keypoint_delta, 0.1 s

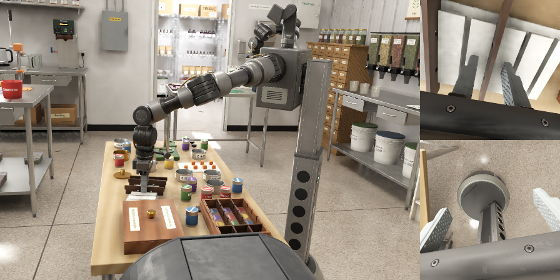R 274 242 2343, 0 100 0, 79 0 62, 110. L -221 587 1394, 0 100 0, 1 0 -100, 32. Base. Camera 625, 2 26 96, 100 -6 0

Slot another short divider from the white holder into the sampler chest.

R500500500 L500499500499500532500500468 B500500500
